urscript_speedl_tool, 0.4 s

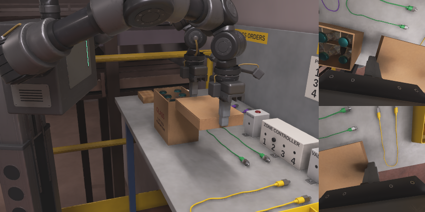R 177 306 742, 1 100 -1, 30 -1 -95, 0. L 115 305 946, 0 100 1, 30 1 -95, 0. Base. Camera 504, 0 33 94, 100 0 0

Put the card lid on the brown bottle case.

speedl(in_tool([-0.020, -0.191, -0.050, 0.00, 0.00, 0.00]), a=5) # right
rq_move(255) # right
speedl(in_tool([-0.020, -0.191, -0.049, 0.00, 0.00, 0.00]), a=5) # left
rq_move(255) # left
set_base([0.000, 0.000, 0.000])
